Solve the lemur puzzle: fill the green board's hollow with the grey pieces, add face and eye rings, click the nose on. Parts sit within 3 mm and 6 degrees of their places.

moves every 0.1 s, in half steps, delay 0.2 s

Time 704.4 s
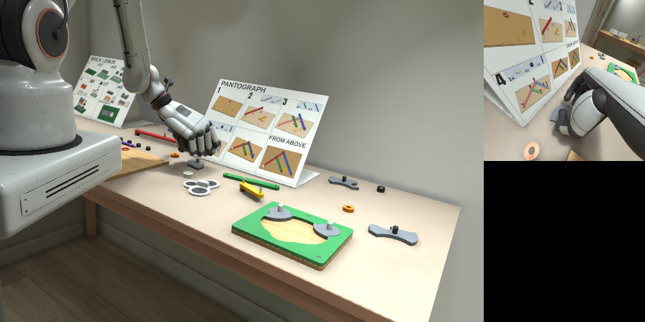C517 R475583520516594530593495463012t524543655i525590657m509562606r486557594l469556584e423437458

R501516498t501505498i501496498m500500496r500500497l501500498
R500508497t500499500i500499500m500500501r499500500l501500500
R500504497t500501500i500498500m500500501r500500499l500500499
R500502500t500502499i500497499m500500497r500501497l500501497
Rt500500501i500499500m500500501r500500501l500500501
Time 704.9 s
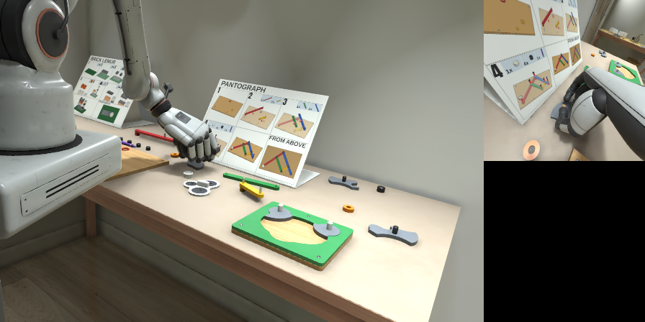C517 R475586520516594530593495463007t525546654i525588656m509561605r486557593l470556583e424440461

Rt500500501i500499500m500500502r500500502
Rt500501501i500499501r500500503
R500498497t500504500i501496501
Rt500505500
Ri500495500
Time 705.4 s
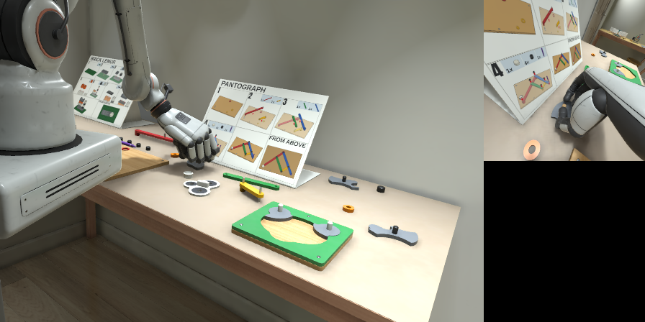C517 R475587520516594530593495463002t525549655i526584657m509561605r486557594l470556584e424440461

Rt500503500i500495500
Rt499503500i500495500
Rt500500499i500499499
Rt501502498i501497497m500500497r500500497l501500498
Rt501504497i501495496m500500495r500500496l501501496
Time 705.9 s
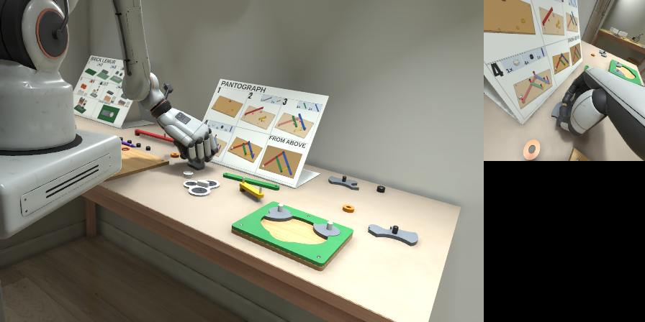C517 R475587520516594530593495463000t524552655i526581658m509561605r486557594l470556584e424440461

Rr500500496
Rt500505498m500500495r500500496l501501496
Ri501495498m500500496r500500496l501501497
Rm500500496r500501496l500501497
Rm500500496r500501496l500500497
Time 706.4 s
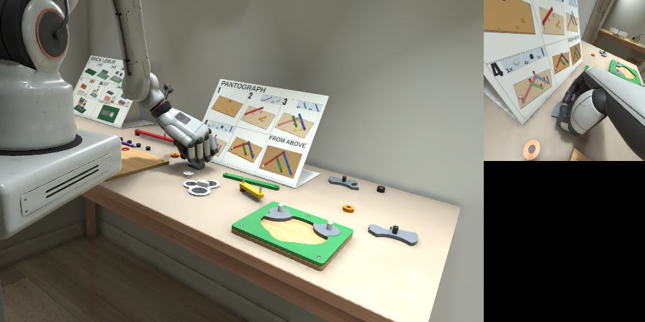C517 R475587520516594530593495463000t524552654i526580656m509562598r486557587l470557579e424440461

Rt501505498m500500496r500501496l500501497
Rm500500496r499501496l500501497
R501492498m500501496r499501497l500501497
R502480497
R506456492503494500500m500502498r500502498l500501498
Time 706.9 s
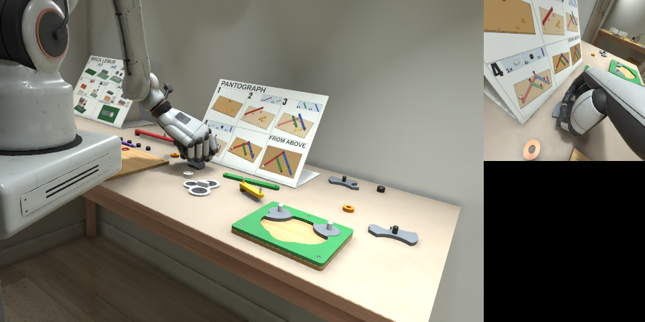C517 R475586520516594530593495463000t524552654i526580656m509562591r486559581l469559573e424440461

R514436483504488498500
R529434459501480498500
R544444441498472499500
R549462434500470500500
R547478437500472500500
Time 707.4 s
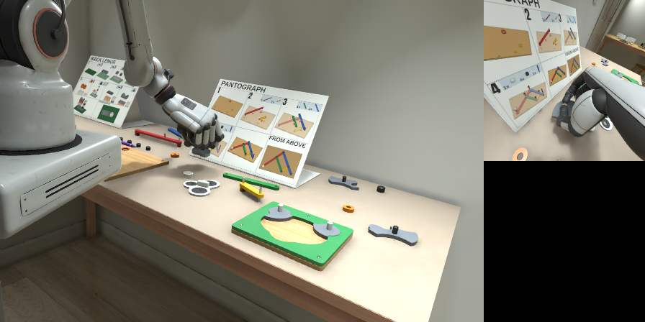C517 R481572513513594533597495477000t525552654i526580656m509564589r486560580l469560572e426427445

R544488441500476500500
R546492442500480500500
R546494442500482500500
R545496443498484499500
R543498445497486500500
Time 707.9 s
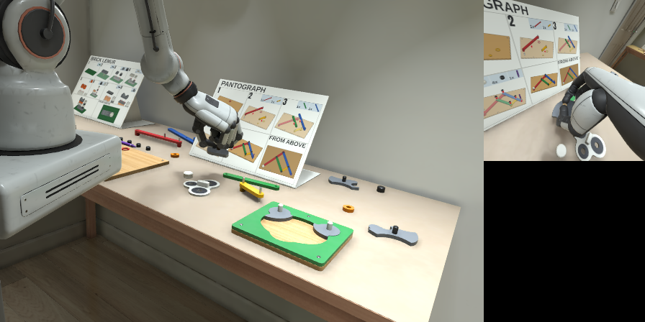C517 R493569497504594534600495500000t525552654i526580656m509564589r486560580l469560572e434420431

R546498445499488502500
R547498443500488500500
R544500441500490500500
R541498441500492500500
R543498439498492499500
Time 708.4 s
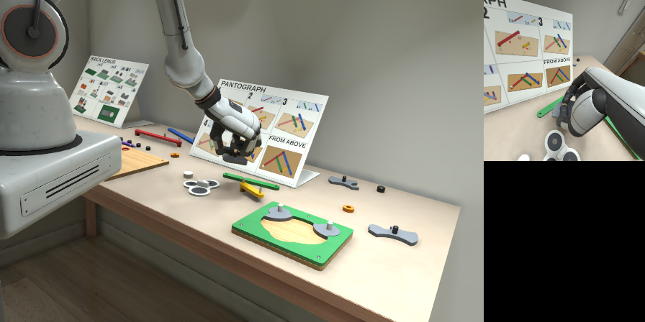C517 R505569481499594533599496512000t525552654i526580656m509564589r486560580l469560572e441419421

R541498435498492499500
R540498430498494499500
R537498424498494499500
R534498418500494497500
R532498411501494498500
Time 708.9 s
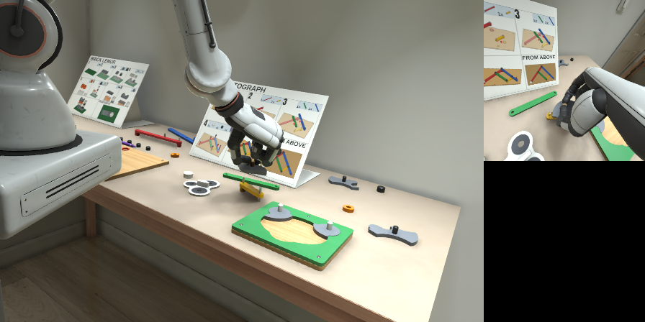C517 R517569462498595532598496519000t525552654i526580656m509564589r486560580l469560572e446419412

R528500403501494498500
R528500397501494498500
R526502396500492497500
R526506396500488497500
R528512397498488499500
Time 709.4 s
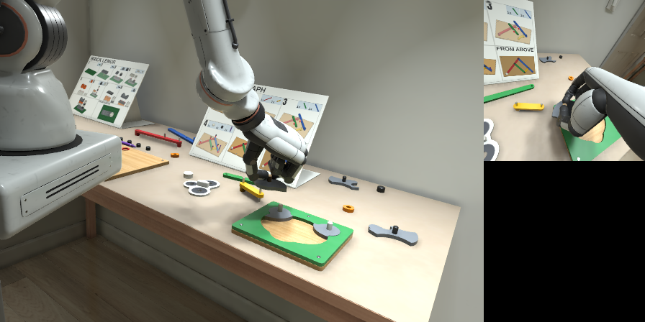C517 R525569436498594533597494525000t525552654i526580656m509564589r486560580l469560572e452420399

R529522401
R526534411497498500500
R516542444
R507542478499500502500
R501530496
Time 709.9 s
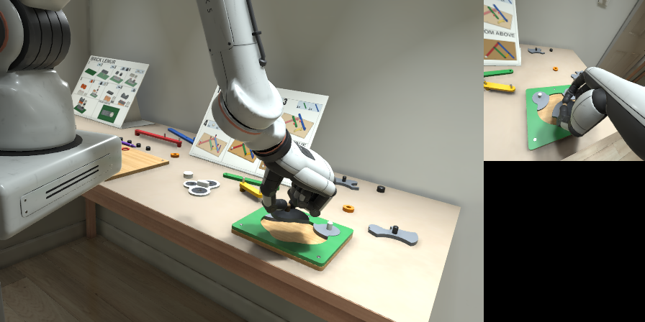C517 R532577411496594533595494531000t525552654i526580656m509564589r486560580l469560572e463427385

R499514502
hold
R499500502
hold
hold
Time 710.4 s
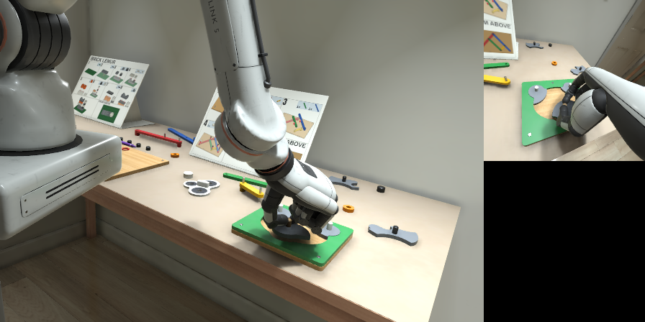C517 R533581411495594532595494531000t525552654i526580656m509564589r486560580l469560572e467430384

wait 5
R496500505
Rt502506498i500496499r499501499
hold
hold
hold
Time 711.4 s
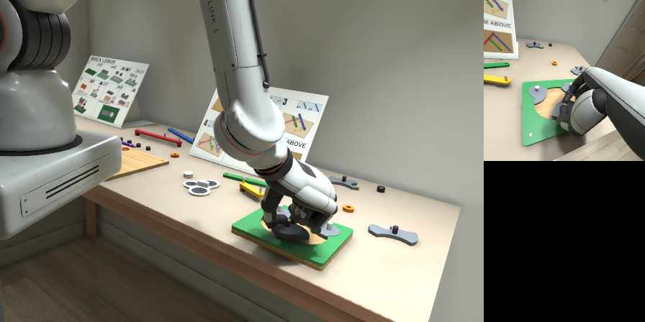C517 R532581412495595532595494531000t525553654i526580657m509564589r485561579l469560572e467430384

R497500500499500502500
R499502502496502505500
R499502502495502506500
R499504502
R499506502
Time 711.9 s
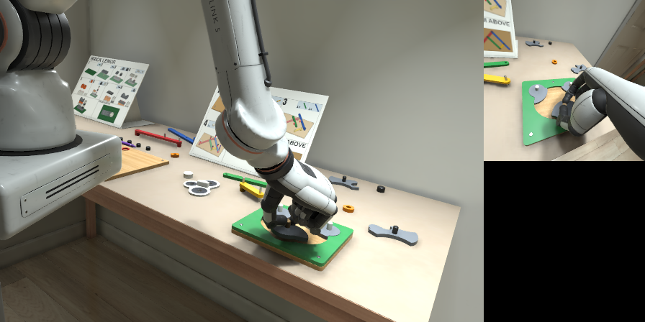C517 R532582411493595530595498530000t525553654i526580657m509564589r485561579l469560572e467429385

R499508502
R499506502
R497506500
R497506498
R497506498
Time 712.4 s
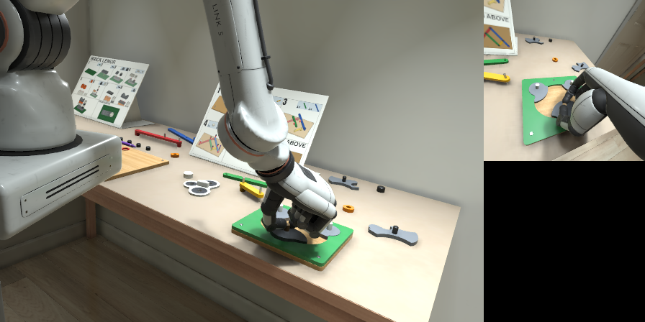C517 R532584412492595530595498530000t525553654i526580657m509564589r485561579l469560572e468431385

Ri501494498
hold
Rt500503499i500497499
Rt500501500i500501500
Rt500499500
Rt500498500i500502500
Rt501498500i500502500
Rt500497500i499503500
R499500502t500496500i499505500m500499506r500498505l501498505
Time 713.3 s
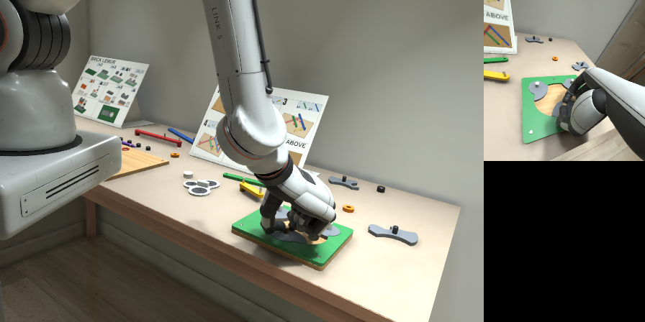C517 R532585411492595530595498530002t525550655i526583657m509564589r485561579l469560572e469431385

Rm500499508l500498504
Rm500500508r501496506l501497508
Rt499499500i500500499m500500508r500498507l500499505
Rm500500503r500499506l500501504
Rm500500503r500501505l501500502
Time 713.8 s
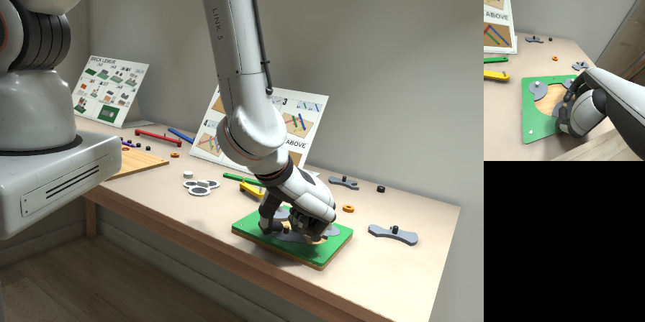C517 R532585411492595530595498530007t525547655i525587657m509563599r486557587l469556580e469431385

Rm499500503r500500503l501500502
Rr500500503
Rm500500503l500499502
R500496500m500500502
R500490500l501499501
R500472503501500498500m500500501l501499501
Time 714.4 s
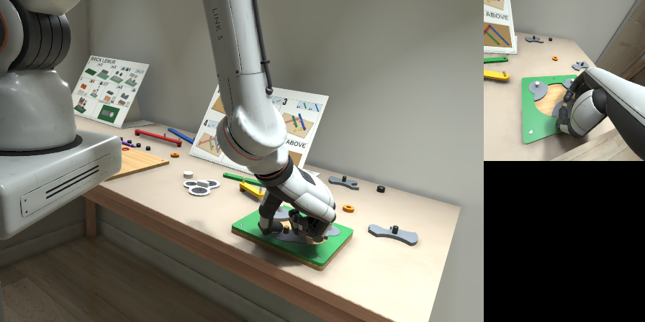C517 R532585411492595530595498530007t524546655i525587656m509562604r486557594l469556583e469431385

R504448511501498496500l501500501
R516438531501492496500t500497500i499503500
R534444557502488497500
R548462578503486500500t500497500
R553476588503484502500i500501500
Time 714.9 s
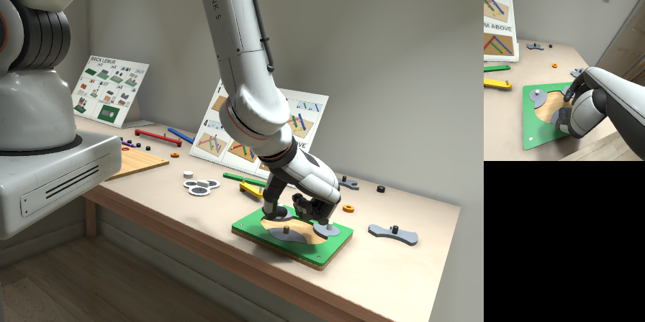C517 R535574416494595531594495533009t524545655i525589656m509562605r486557594l470556585e462426389

R552486589503484502500
R555492589503486502500
R555498589502486501500
R554500590503486500500
R554498590503488500500
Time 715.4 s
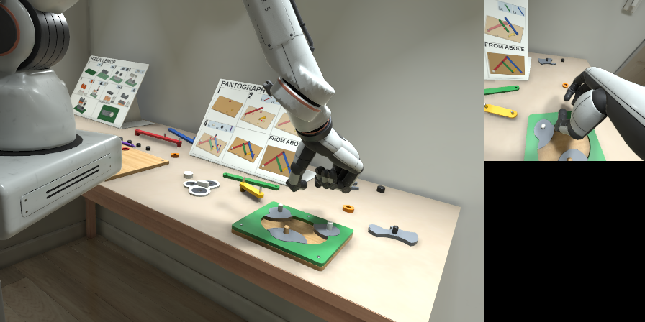C517 R549569440487594531589497546012t524543655i525591657m509562605r486557594l470556585e470431399

R555498589503492500500
R555500589503494500500
R555500589503496500500
R553500588504498498500
R555500589
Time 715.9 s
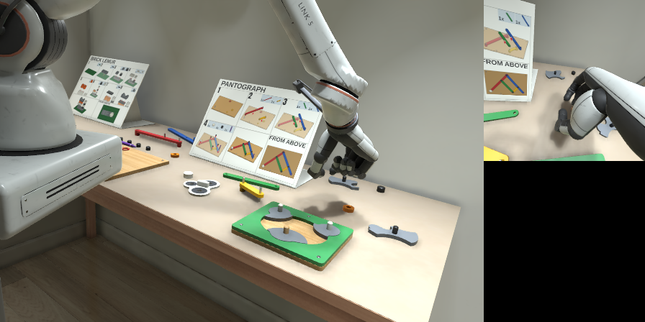C517 R565569465482594530583498555012t524543655i525591657m509562605r486557594l470556585e479442410

R555502589
R553504588503506500500
R553510588504508498500
R553516585505510497500
R546526574505512497500
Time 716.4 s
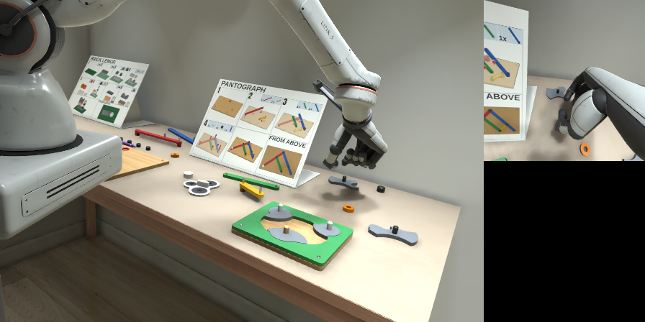C517 R579569490481593532584498555012t524543655i525591657m509562605r486557594l470556585e487456421

R532534556504512495500
R520534536
R510526516
R503514502502504497500
hold
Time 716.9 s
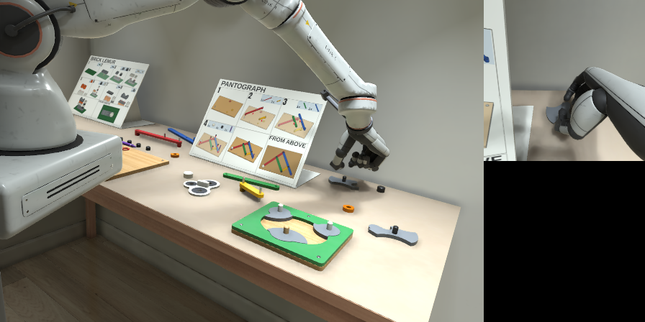C517 R589577506485592535587496549012t524543655i525591657m509562605r486557594l470556585e491470429

R498500499
hold
hold
hold
hold
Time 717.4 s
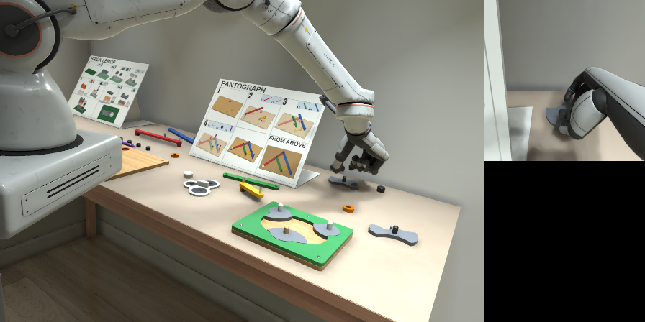C517 R590578506486592536588495548012t524543655i525591657m509562605r486557594l470556585e491470429

hold
R498496496
hold
R498496496
hold
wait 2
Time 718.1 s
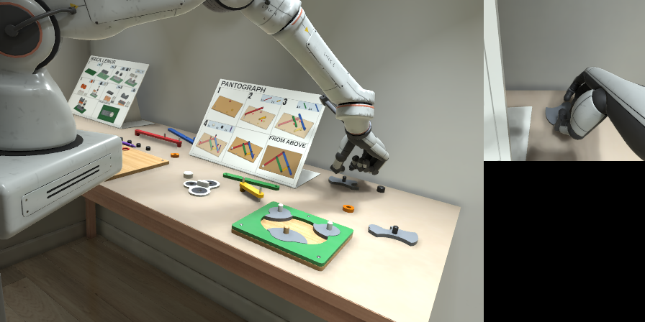C517 R590578506486592536588494548012t524543655i525591657m509562605r486557594l470556585e491470428

R498502499
R500508500
R498518499
R498522499t500504500i500497500
R498520499t500503499i500498499l500500499
R498516499t501504499i501496499m500500497r500501497l500500497
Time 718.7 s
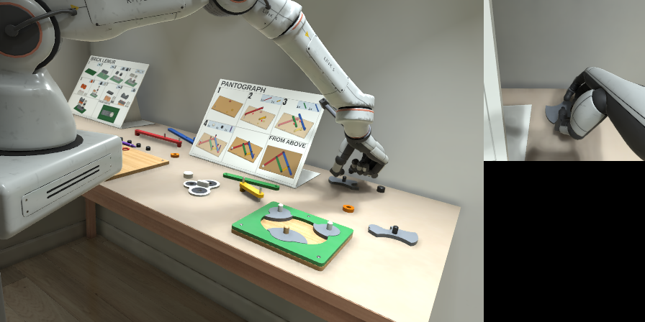C517 R590582506486592536588495548011t524543655i525590657m509562605r486557594l470556585e492473429

R498510499t500499500i500499500m500500501r500501500l500499500
R498504499t500501500i500498500m500500499r500500499l501500500
Rt500500501i500500501m500500502r500499502l500500502
Rt500501500i500499500m500500501r500500501l500500501
Rt500503499i500496499m500500498r500500498l500500498
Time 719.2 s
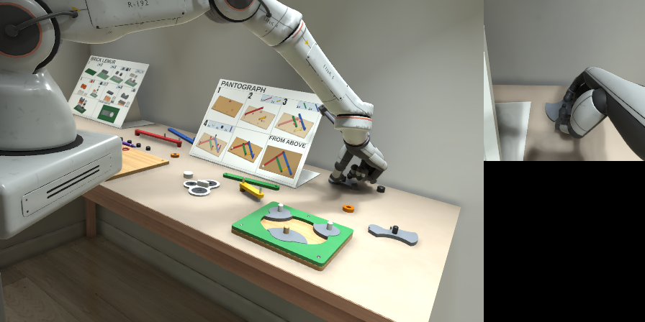C517 R590585506486592536588495548007t524546654i525588657m509562605r486557593l470555584e492475429

Rt500504500i500495500m500500501r499500500l501500500
Ri500495500m500500501r500500501
Rt500503501i500496501
Rt500503500i501495500
Rt500503500i501495500
Rt500500499i500499499
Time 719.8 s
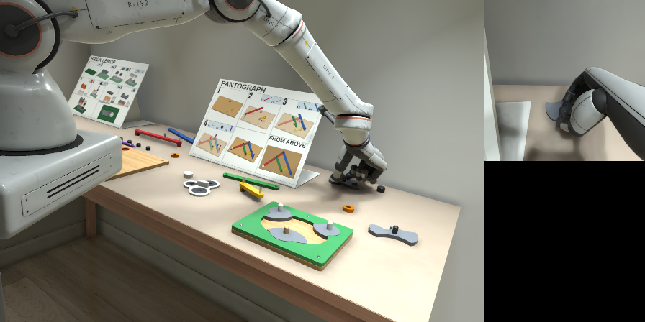C517 R590585506486592536588495548000t524551655i526582657m509561605r486557594l470555585e492475429

Rt500502498i500497497m500500498r500500498l500500498
Rt501504497i501495496m500499495r500500496l501500496
Rt501505498r500500496
Rt501505498i501495498m500500495r500500496l501501496
Rm500500495r500500496l501501496
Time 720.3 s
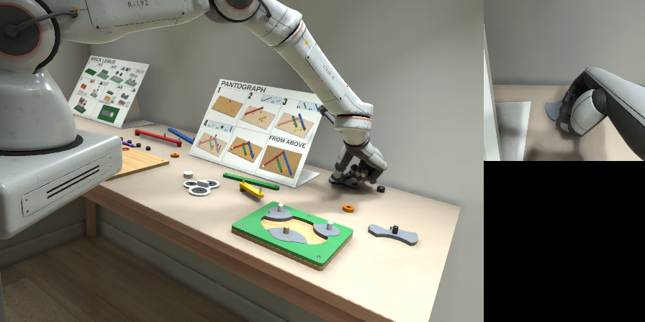C517 R590585506486592536588495548000t525551654i526579656m509561602r486557591l470555582e492475429

Rr500500496
Rm500500496r500501496l500501497
R498494499m500500496r499501496l500501497
R498488499
R495470493500496500500t501505498m500501496r499501496l500501497
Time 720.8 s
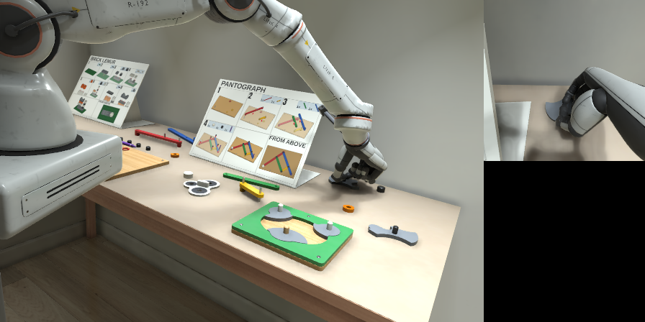C517 R590585506486592536588495548000t525551654i526579656m509561595r486557585l470557576e492475429

R491448483500494500500
R486436466502486501500
R474442449499474502500m500502498r500502499l500501499
R470456438499466502500
R468470437499462502500
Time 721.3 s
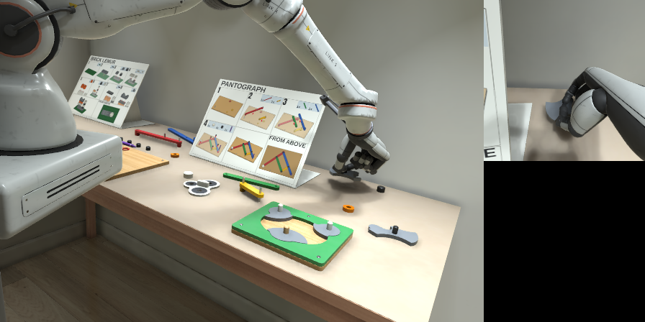C517 R587575501483592535584494554000t525551654i526579656m509562590r486558580l469558573e491465424

R467482436499460502500r500502499
R465488437500460503500
R465490437499462504500
R465494437499462504500
R464496439500462503500
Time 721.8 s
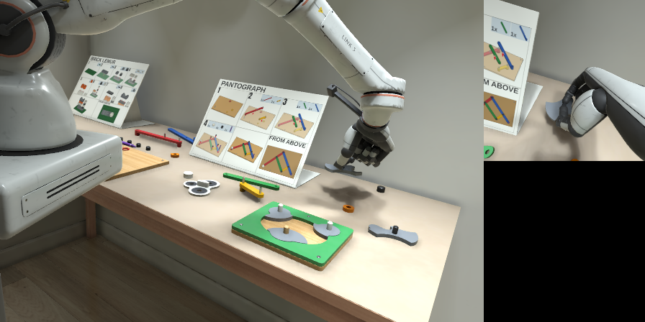C517 R578569484473593526560495580000t525551654i526579656m509564589r486561579l469559572e492464415

R463500438500462503500
R461498439499462504500
R461498439498462503500
R463498440498462503500
R463500440498462503500
